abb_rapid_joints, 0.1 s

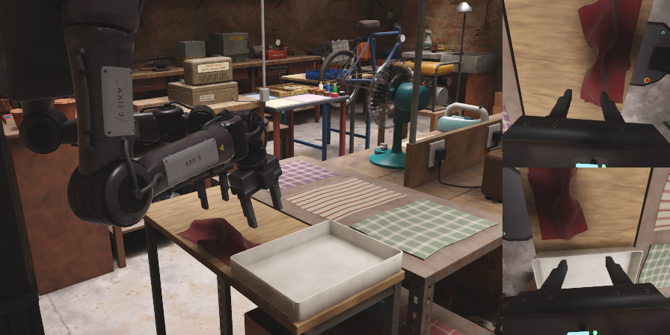R joints -12 11 -19 111 -10 -83 -64, 411 -137 112, 24 -1 -97, 97 10 24, 69. L joints -4 6 -30 100 -3 -88 -57, 404 60 86, 11 0 -99, -99 0 -11, 51. Torso joints 941. Base. Camera -176 -902 526, 56 77 -30, 80 -59 -3
T_ROB_R: MoveAbsJ [-11.7,11.4,-18.9,111.0,-10.2,-83.0,-63.8], vmax, fine, tool0;
T_ROB_R: g_MoveTo 68.9;
T_ROB_L: MoveAbsJ [-3.6,5.8,-29.7,99.5,-3.0,-87.8,-57.0], vmax, fine, tool0;
T_ROB_L: g_MoveTo 51.0;
Set_torso [941.2];
Set_base [0.0,0.0,0.0];

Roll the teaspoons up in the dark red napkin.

T_ROB_R: MoveAbsJ [-10.6,10.2,-19.8,109.3,-11.2,-84.3,-64.6], vmax, fine, tool0;
T_ROB_R: g_MoveTo 73.9;
T_ROB_L: MoveAbsJ [-5.5,6.3,-27.7,101.0,-3.8,-87.5,-58.3], vmax, fine, tool0;
T_ROB_L: g_MoveTo 62.1;
Set_base [0.0,0.2,0.0];
